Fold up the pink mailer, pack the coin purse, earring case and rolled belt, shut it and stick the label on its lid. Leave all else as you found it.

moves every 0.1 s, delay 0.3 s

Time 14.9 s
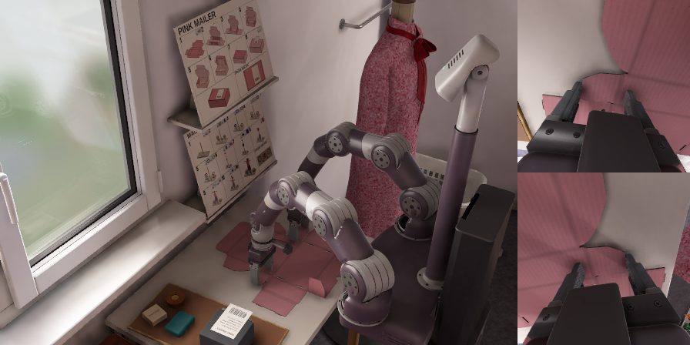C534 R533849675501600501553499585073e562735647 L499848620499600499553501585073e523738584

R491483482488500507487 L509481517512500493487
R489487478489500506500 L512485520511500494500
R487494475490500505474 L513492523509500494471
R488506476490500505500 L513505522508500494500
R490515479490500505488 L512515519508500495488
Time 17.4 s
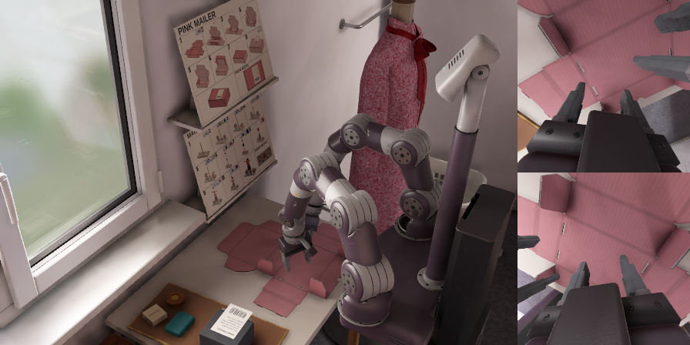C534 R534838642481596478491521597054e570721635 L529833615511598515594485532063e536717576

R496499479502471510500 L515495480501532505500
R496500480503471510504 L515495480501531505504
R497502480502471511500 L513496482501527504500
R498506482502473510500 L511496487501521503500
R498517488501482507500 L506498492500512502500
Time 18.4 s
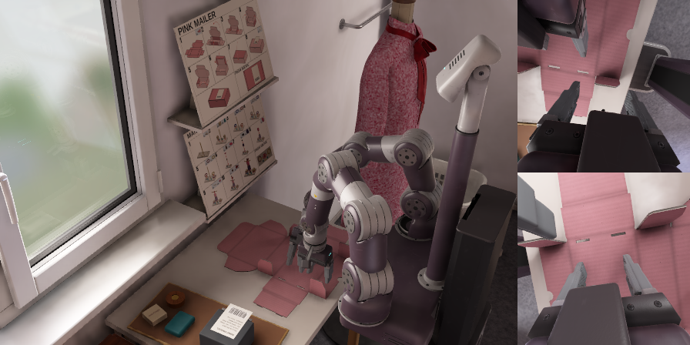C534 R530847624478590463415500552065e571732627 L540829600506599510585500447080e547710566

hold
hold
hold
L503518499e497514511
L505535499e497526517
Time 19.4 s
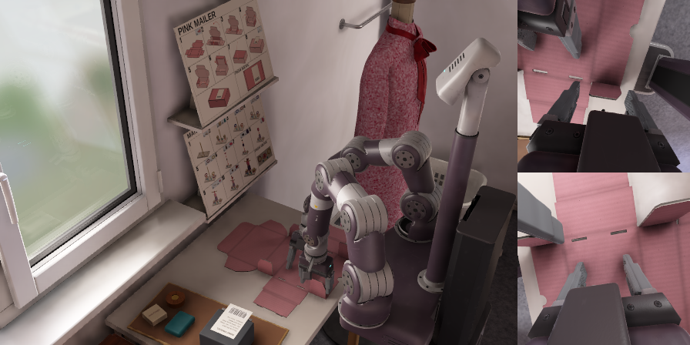C534 R530850624478591464415500552065e570736628 L542842599507599510585500447080e545718571

L492490506
L490489508
L487489509
L484489511
L482490513
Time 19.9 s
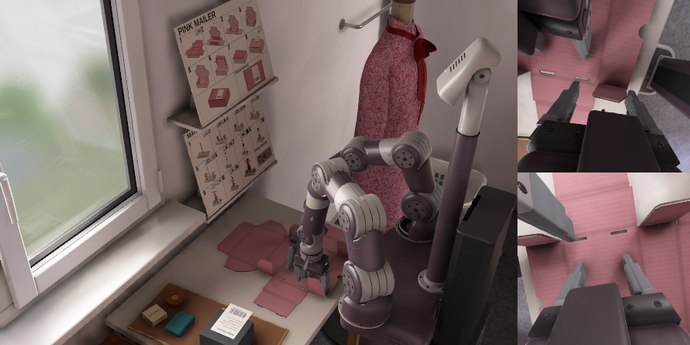C534 R530850624478591464415500552065e570736628 L538840601507599510585499447081e543719573

L479495515
L478499516
L477503517
L478508515
L482511512
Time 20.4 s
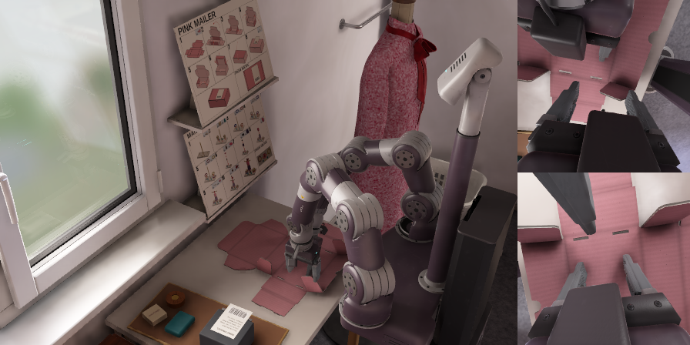C534 R530850625477591465415499552065e570736628 L532834606509599509585497447081e539716573

L486512509
L489512507
L490508505
L487494506
L481481510
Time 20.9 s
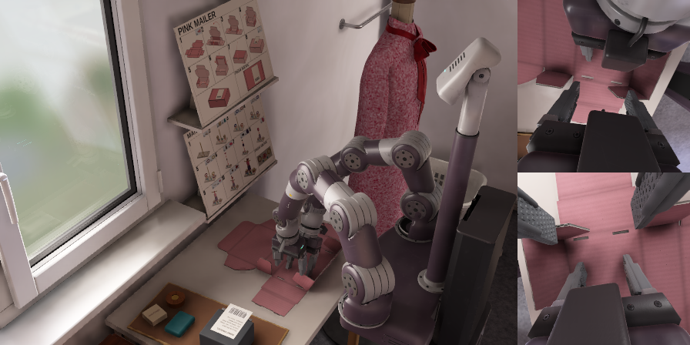C534 R530850625478591465415500552065e570736628 L521834614508599509585498447080e534719575

L469485518
L462499521
L470518516
L482531510
L493531503
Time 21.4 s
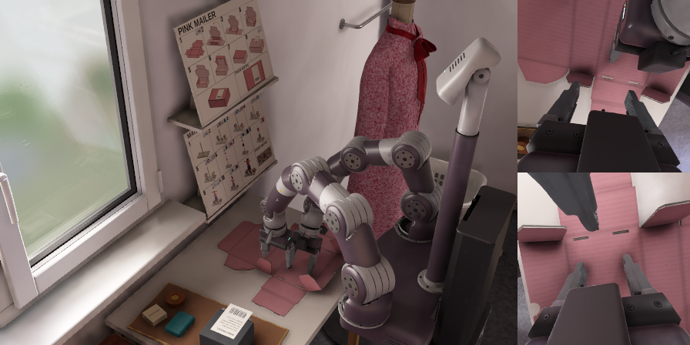C534 R530850625478591465415500552065e570736628 L510830620507599510585499447080e530720575

L501523499
L506510496
L509499494
L510494493
L511492493
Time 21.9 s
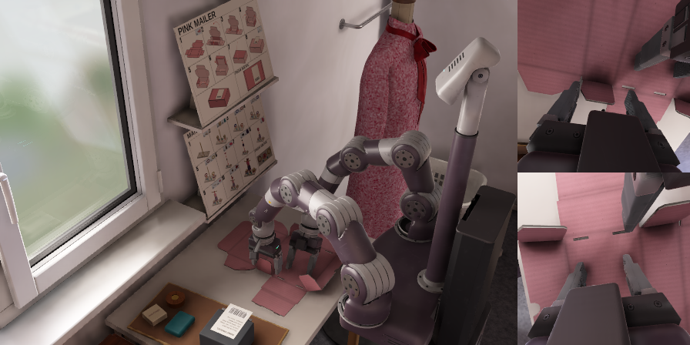C534 R530850625478591464415500552065e570736628 L503843624506599510585500447080e524734580

L513490492
L515490490
L518491488
L520493487498500498477
L518496488
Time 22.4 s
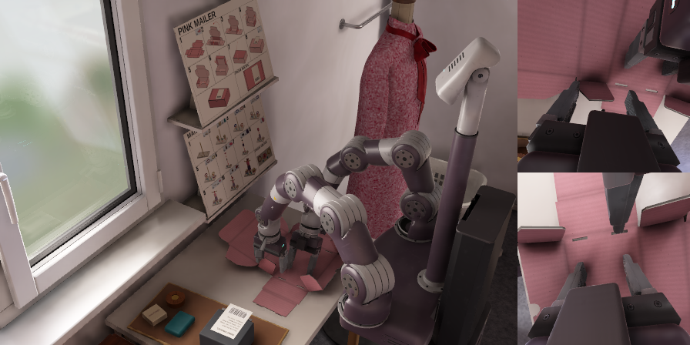C534 R530850625478591464415500552065e570736628 L507838622505599512585502447081e527728578

L515499490498500497460
L512504492498500497475
L509505494498500498476
L507507495
L505506496
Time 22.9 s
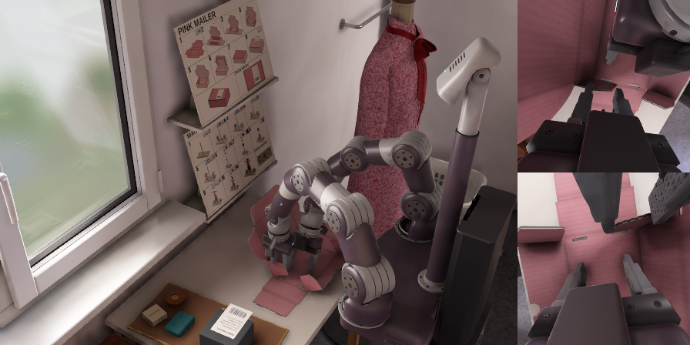C534 R530850625478591464415500552065e570736628 L514834618505599512585502447034e531721576

L507506495
L509506494
L509508494
R501502498 L508511494
R502486500 L507511494
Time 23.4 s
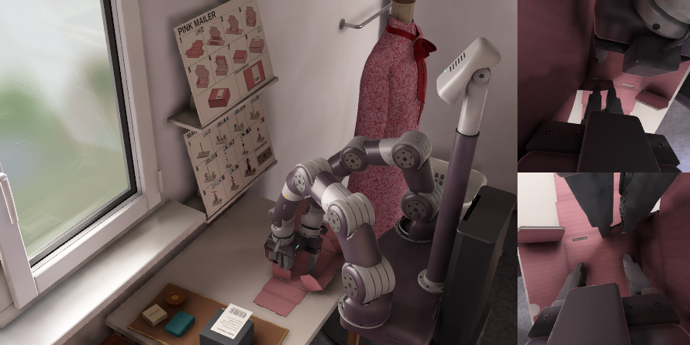C534 R530850625478591464415500552065e570736628 L517836616506599511585501447013e532722576

R505467502e509471499 Le499507502
R510458508
R515460513500500500504
R522470517502500498500
R529480522506500495504
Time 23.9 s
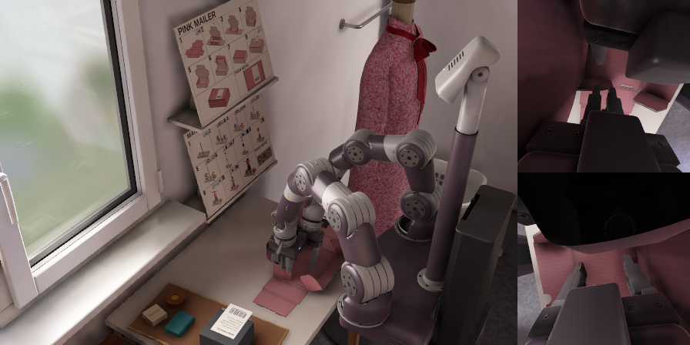C534 R531841626478591465415499552065e572730627 L518837615505599512585503448014e533721576

R535489526508500494500
R540496528510500493504
R542499528511500493500
R540498528511500493500
R535498525509500493500
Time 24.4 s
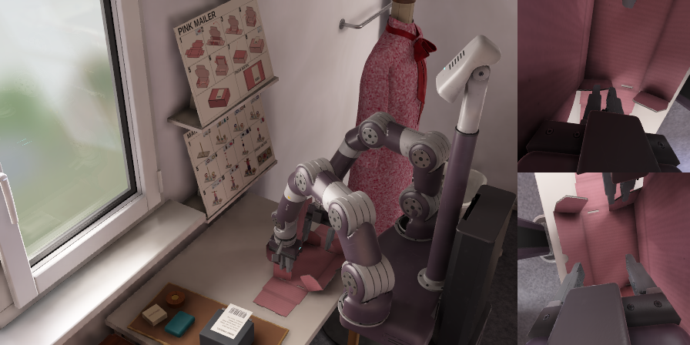C534 R546829637483595473415499552078e582716628 L518837615504599513585503448014e533721576

R528499519508500494500
R517499511
hold
hold
hold
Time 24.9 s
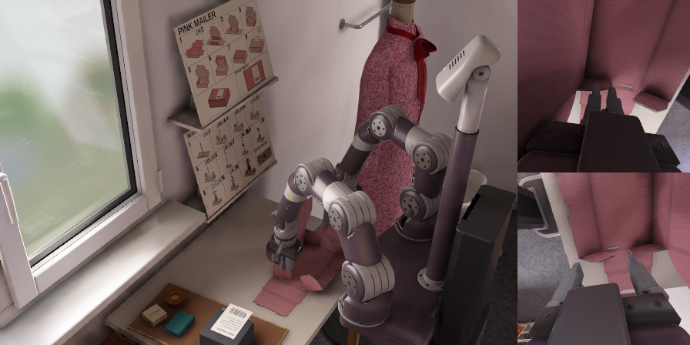C534 R564828649493599489414500552077e589711629 L519837615504599512585503448014e533721576

hold
hold
R501500500
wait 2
R501499500
hold
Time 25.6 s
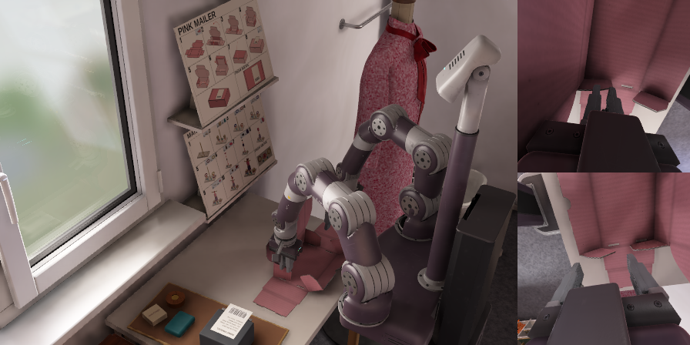C534 R565828650494599489414500552077e590711630 L519837615504599513585503448014e533721576

R501502499
R502516496500501500500
R501528494500503500500
R493519500
R486504507
R485496508
R486495507501500500495
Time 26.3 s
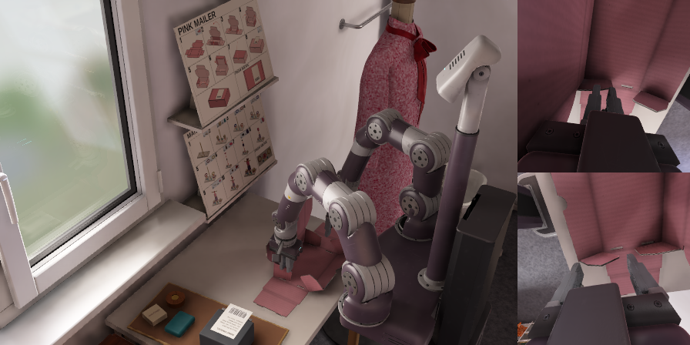C534 R565836649494599489416501554077e588715632 L519837615504599512585503448014e533721576

R487497506
R488499506500500501495
R488500507
R488502507501500501494
R488503506
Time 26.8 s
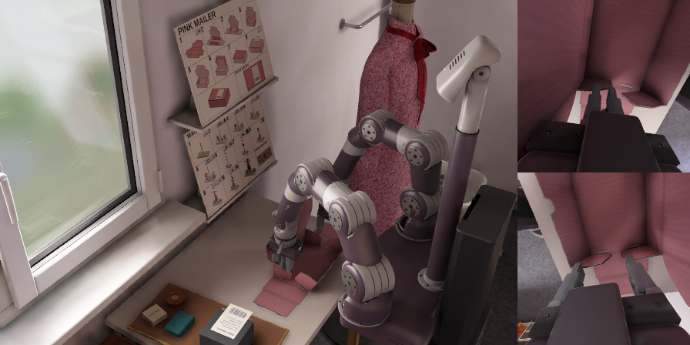C534 R558835652494599490416501554073e583717634 L519837615504599513585503448014e533721576

R490504505
R490504505
R491503505
R494505503
R497507502 L506508494
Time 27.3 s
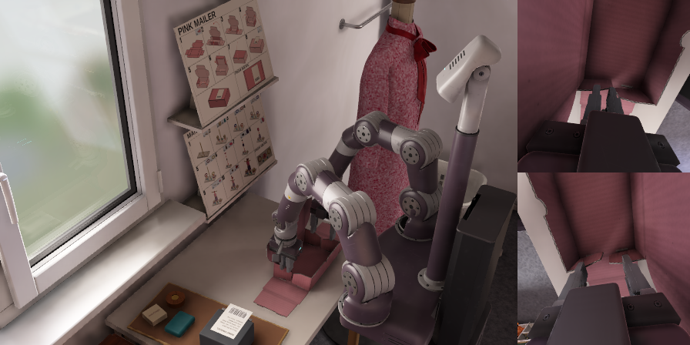C534 R551836656494599490416500554063e580719636 L519837615504599513585503448014e533721576

R499507500 L504497489497495497500
L501487483497488497500
L496486477497479499500
L494492471496471499496
L493497469496468499500
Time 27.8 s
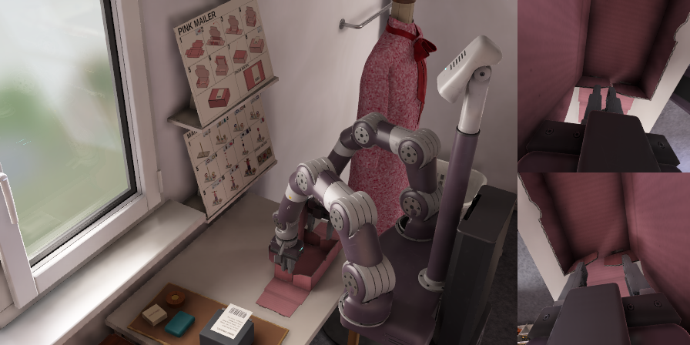C534 R549837658493599490416499554062e578721637 L520835612505599511588501453013e534720575

L492499469496468500500
L489502471496468500500
L487505474497468500500
L486507474497467500500
L485508475496468500503
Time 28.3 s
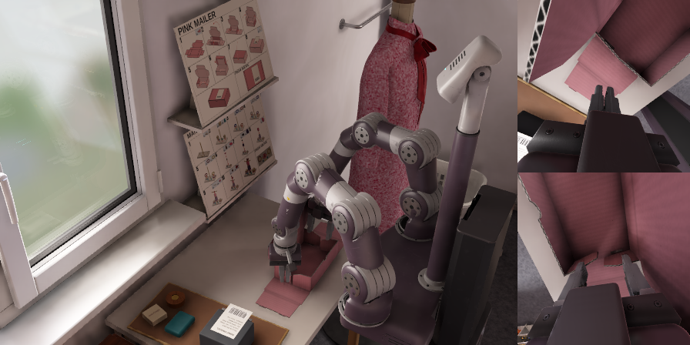C534 R549837658492599491416498554062e579721637 L516832596501600507600499506007e532713568

L483510478496468500503
L482514481497469500491
L483516486497473500500
L486517491497479501500
L491510496498488501500
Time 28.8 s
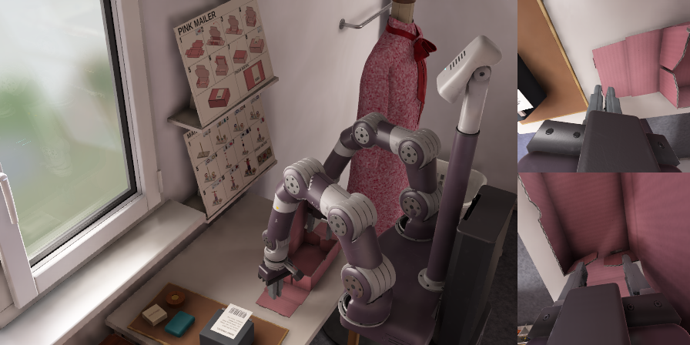C534 R549837658492599491416498554062e579721637 L507837583499600501578500563010e525714564

L497503500
hold
hold
hold
L500500500
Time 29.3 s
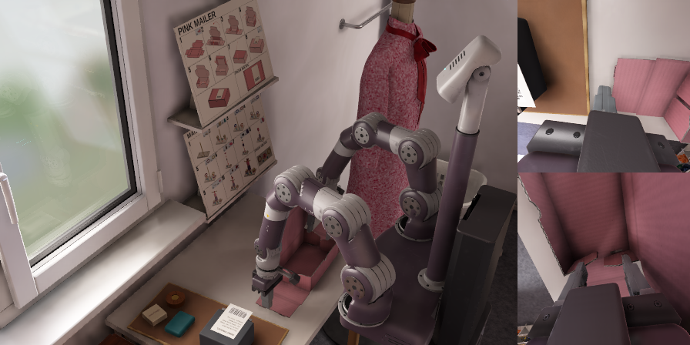C534 R549837658492599491416498554062e579721637 L502842580499600498558503581000e520720564

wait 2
L502512499500499500500
L504524499
L503523500501499500500
L503515501
L504506506
L506502510
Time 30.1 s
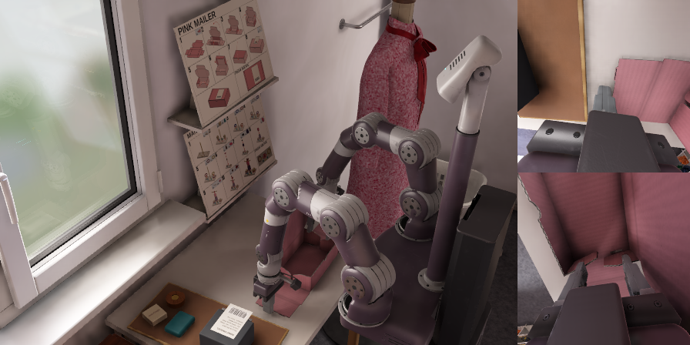C534 R549837658492599491416498554062e579721637 L503848579499600498558503581000e519724566

L505501508
L502500504501500501500
L501497504504500505500
L501494504508500510500
L502492504510501512500
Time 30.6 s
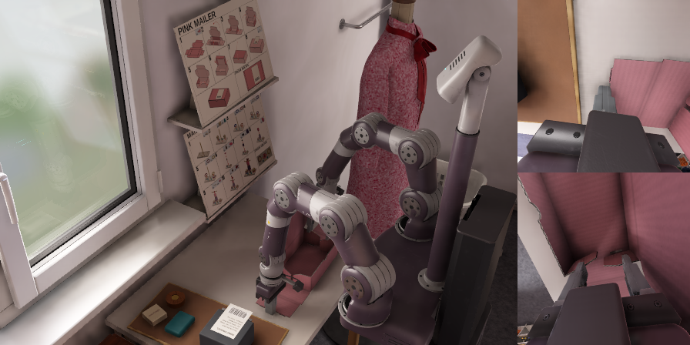C534 R549837658492599491416498554062e579721637 L505851581498600498557503582000e519728568

L503492503509500512500
L503493503506494508500
L502493503503487503500
L502487505501490500500
L503479508
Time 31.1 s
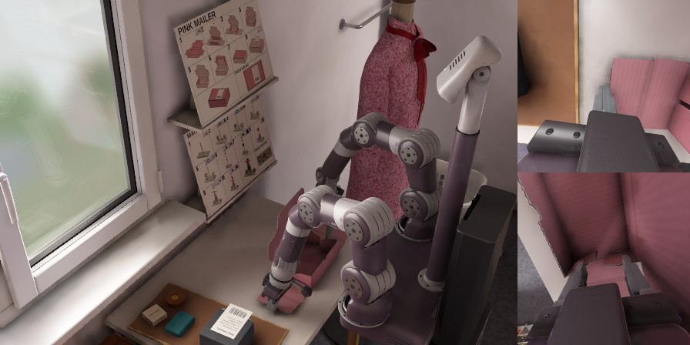C534 R549837658492599491416498554062e578721637 L505848582481598509556503583000e534729555

L506474512502500499500
L508471516503500498500
L510472520504501496500
L512475524506502493500
L511482522505502492500
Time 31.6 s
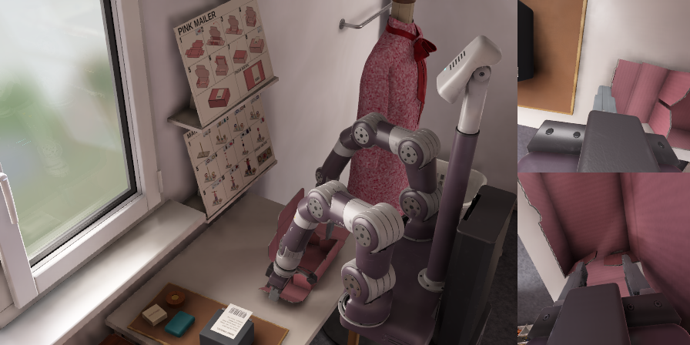C534 R549837658492599491416498554062e578721637 L508838585478597510546501589000e540723552

L508490517504503492500
L508493515504503492500e494497502
L509493516504503491500e499501498
L512493522504504489500
L515493526503505487512
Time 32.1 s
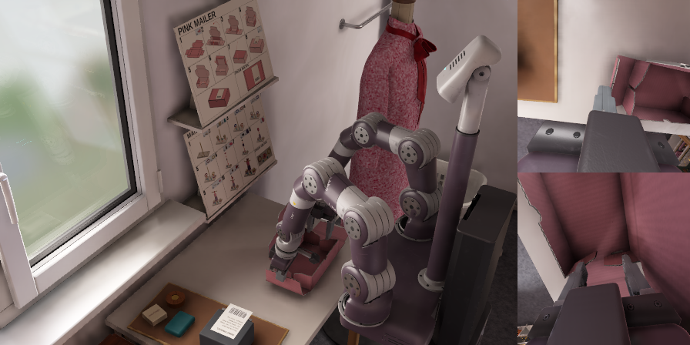C534 R549837658492599491416498554062e578721637 L513828595491598518548488587000e537711558

L513496522503503488500
L510500516504501491535
L509506514506500494500
L509513514508500495539
L506521510507500495500
